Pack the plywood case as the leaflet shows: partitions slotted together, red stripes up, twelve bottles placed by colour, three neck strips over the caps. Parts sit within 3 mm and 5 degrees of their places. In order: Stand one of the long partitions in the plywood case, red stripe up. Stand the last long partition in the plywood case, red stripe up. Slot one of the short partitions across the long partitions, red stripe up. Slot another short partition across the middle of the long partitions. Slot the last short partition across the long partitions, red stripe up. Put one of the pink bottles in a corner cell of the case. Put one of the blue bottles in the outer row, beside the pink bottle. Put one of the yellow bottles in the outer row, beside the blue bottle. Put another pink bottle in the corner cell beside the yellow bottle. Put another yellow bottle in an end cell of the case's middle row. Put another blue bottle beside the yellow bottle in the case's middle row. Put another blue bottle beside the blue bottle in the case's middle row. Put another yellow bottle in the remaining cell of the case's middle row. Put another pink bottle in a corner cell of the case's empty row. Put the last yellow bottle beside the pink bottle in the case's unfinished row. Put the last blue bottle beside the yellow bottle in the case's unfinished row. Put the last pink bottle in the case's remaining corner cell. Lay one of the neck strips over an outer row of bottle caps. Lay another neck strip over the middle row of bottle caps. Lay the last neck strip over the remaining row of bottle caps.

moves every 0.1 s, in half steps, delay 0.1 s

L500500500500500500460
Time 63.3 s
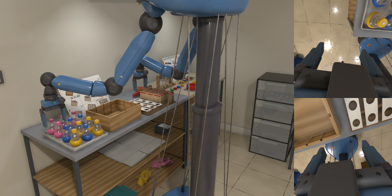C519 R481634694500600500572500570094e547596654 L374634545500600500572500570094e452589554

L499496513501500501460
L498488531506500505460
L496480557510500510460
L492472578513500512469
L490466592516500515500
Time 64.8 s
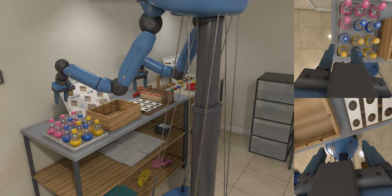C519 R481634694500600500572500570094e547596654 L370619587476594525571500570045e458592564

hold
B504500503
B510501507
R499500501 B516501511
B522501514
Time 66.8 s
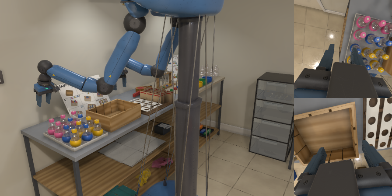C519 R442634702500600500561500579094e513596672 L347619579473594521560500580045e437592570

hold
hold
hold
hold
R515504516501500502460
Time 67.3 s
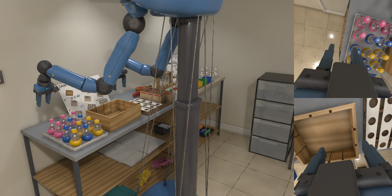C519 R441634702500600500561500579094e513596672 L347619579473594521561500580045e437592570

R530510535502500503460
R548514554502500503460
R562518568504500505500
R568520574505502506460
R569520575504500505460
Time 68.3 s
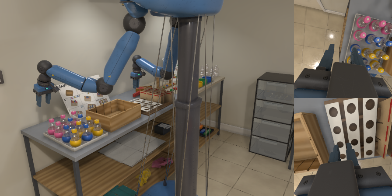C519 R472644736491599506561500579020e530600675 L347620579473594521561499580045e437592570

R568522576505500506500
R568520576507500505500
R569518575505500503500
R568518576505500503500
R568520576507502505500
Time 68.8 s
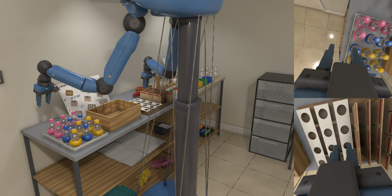C519 R493650760486598510561500579020e535599682 L347619579473594521561499580045e437592570

R568522576508502507500
R566520578506500508500
R567520575505500506500
R564520572505502503500
R552518556
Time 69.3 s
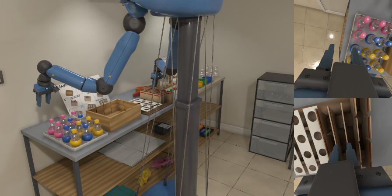C519 R512657781480597515562501579020e539596694 L347619579473594521561499580045e437592570

R535514538503500500500
R518508519
hold
hold
hold
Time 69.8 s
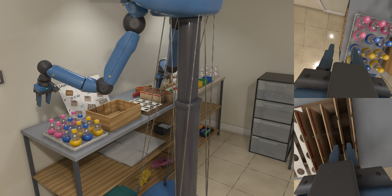C519 R517659786479597516562500579020e541594698 L347619579473594521561500580045e437592570

R500516500
R498534501
R497540500
R497538500
R499528498
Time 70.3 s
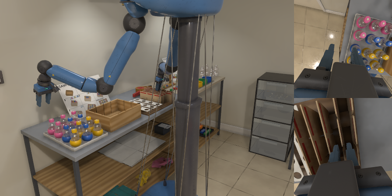C519 R516667786480597516562500579020e540593699 L347619579473594521561500580045e437592570

R499514498
R500504500500500500500
hold
hold
R500498500500500500480
hold
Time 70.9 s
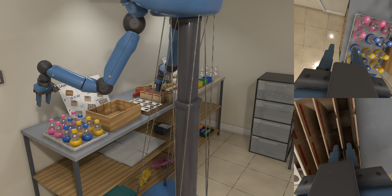C519 R516669786480597516562500579020e540593700 L347619579473594521561500580045e437592570

hold
hold
hold
hold
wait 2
R500478500
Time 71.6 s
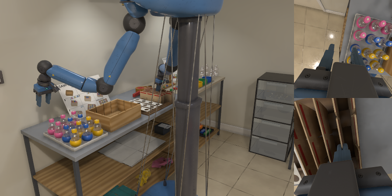C519 R516669786480597516562500579002e540593700 L347619579473594521561500580045e437592570

R500450500
R500422497
R498404494
R486402486
R472414471497504500500
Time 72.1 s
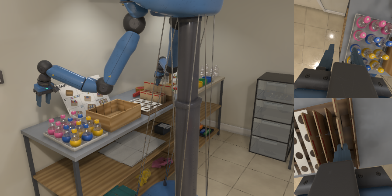C519 R516650785480596517562499579002e540594697 L347619579473594521561500580045e437592570

R462446459497518500500
R453478450500530500500
R441496435500534500500
R432498424500534500500
R428500422498534501500
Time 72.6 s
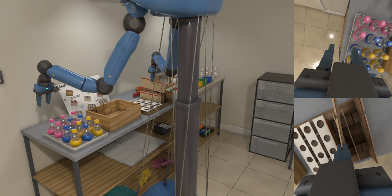C519 R502640771485597520578499562002e537598687 L347619579473594521560500580045e437592570

R428500422498534501500
R430500421500534500500
R430500421500534500500
R429500423500534503500
R429500423500536503500
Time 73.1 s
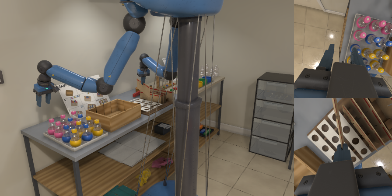C519 R482640749492597525594499533002e535601674 L347619579473594521560500580045e437592570

R430500421498536501500
R428500419498534501500
R428500422498534501500
R430500421498534501500
R430500421498534501500
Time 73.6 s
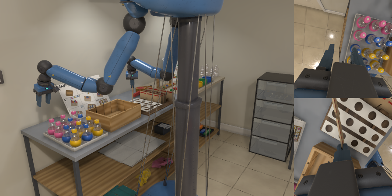C519 R463640727500597526600500500002e529601669 L347619579473594521560500580045e437592570

R430500421498534501500
R430500421498534501500
R431498422498534501500
R437498427498536501500
R446500438498536501500
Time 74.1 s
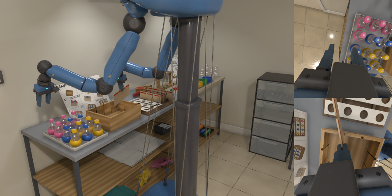C519 R442640703510597524593500464002e512596667 L347620579473594521560500580045e437592570

R456500451498536501500
R464500457500536500500
R459502451500526500500
R450502443498514501500
R452506446498506501500
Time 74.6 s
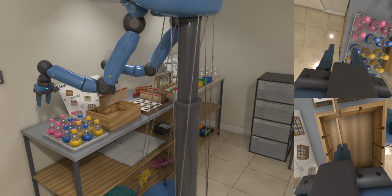C519 R429641688516597521580500440002e498589665 L347619579473594521560500580045e437592570

R463508460
R481506479
hold
hold
hold
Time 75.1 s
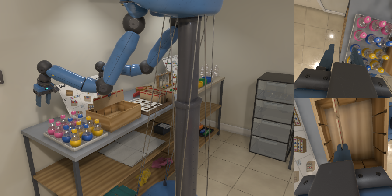C519 R424642683516597520580500439002e494587663 L347620579473594521561499580045e437592570

hold
hold
R502506499
R502512499502502499500
R502520499
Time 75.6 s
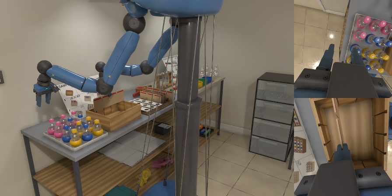C519 R424644683516597521579500439002e494587663 L347620579473594521561499580045e437592570

R500528500
R501542502
R500554500
R500562500
R500564500
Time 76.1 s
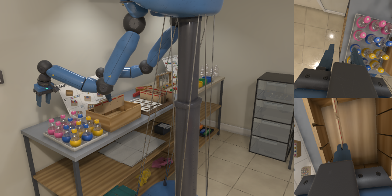C519 R424655683517596521579500439002e493586663 L347619579473594521561500580045e437592570

R500558500
R500548500
R500534500
R500520500
R499508498
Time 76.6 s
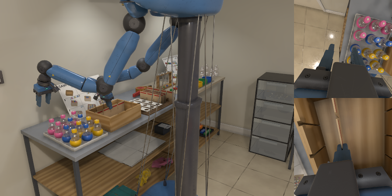C519 R424668683516596521579500439002e489583663 L347620579473594521561500580045e437592570

hold
hold
R502500499500500500518
hold
hold
hold
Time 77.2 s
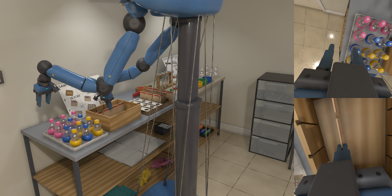C519 R424669683516596521579500439011e489582663 L347620579473594521561499580045e437592570

hold
hold
R501496502
R501478502
R506460508
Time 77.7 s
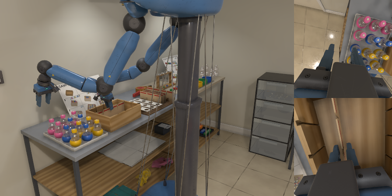C519 R424667683516596521579500439020e490583663 L347620579473594521561499580045e437592570

R529456533
R553462558500498500500
R560476563500488500500
R554488559500478500500
R548494554502472499500
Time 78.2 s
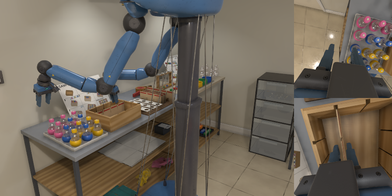C519 R435659694514597521583500444020e503592666 L347619579473594521561499580045e437592570

R544496552502466499500
R549496558502464499500
R558498567502464499500
R564498572500466500500
R568500576500468500500
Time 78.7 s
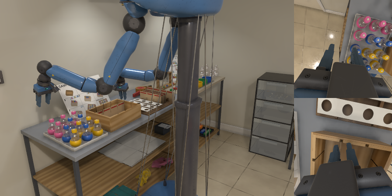C519 R451657713506597525597500477020e521599668 L346620579473594521561499580045e437592570

R570500579502468499500
R569500578502468499500
R569500578502470499500
R568500576500470500500
R568500576500468500500
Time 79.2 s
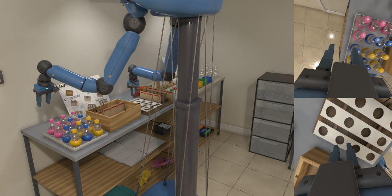C519 R468658733499597526600500504020e531601669 L347619579473594521561499580045e437592570

R569500578502468499500
R569500578502468499500
R569498578502468499500
R568498576502468499500
R568500576502468499500
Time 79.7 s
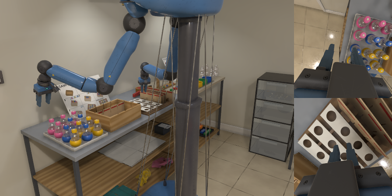C519 R489657757490597524593500538020e536601674 L347619579473594521561499580045e437592570

R569500578502470499500
R569498575500470500500
R562498569500466500500
R554500559502464499500
R544500547502464499500
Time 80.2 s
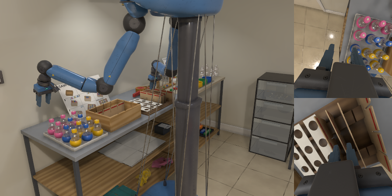C519 R507658777483597519576501565020e538598688 L347619579473594521561499580045e437592570

R537500540502466499500
R544502549500476500500
R554506559500488500500
R548512551
R534516537
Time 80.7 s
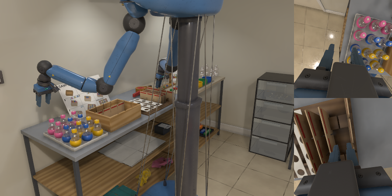C519 R519659790479596516562501578020e541591702 L347620579473594521561499580045e437592570

R518510519
hold
hold
hold
hold
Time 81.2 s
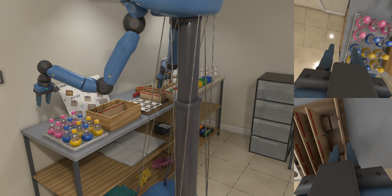C519 R522661793479596516563500578020e542590705 L347620579473594521561499580045e437592570

hold
R501514502
R501528502500498500500
R501532502
R501528502
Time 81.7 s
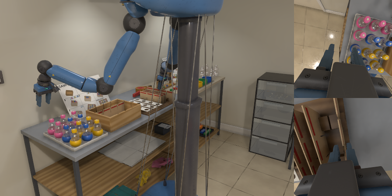C519 R522666793479597516562500579020e542589707 L347619579473594521561500580045e437592570

R502520499
R502510499
hold
R500500500
R500500500499500498480
hold
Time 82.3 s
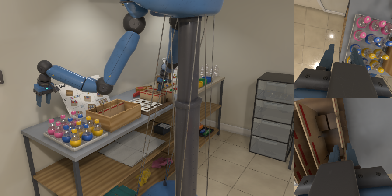C519 R522669793479597516562500578020e542588708 L347619579473594521561500580045e437592570

hold
hold
hold
hold
hold
